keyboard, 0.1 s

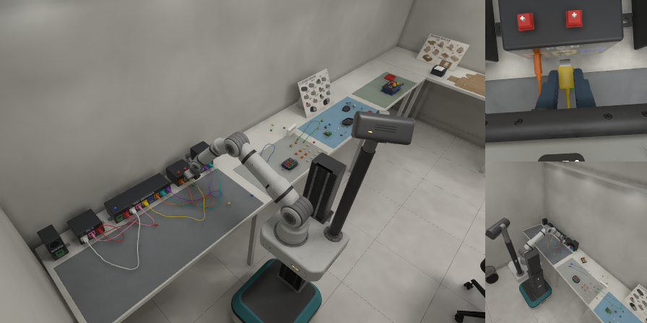R -247 1356 1358, -32 89 33, 70 -1 71, 19. Base. Camera 1419, 4 66 75, 100 -6 0

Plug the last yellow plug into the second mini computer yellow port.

> f2 x18
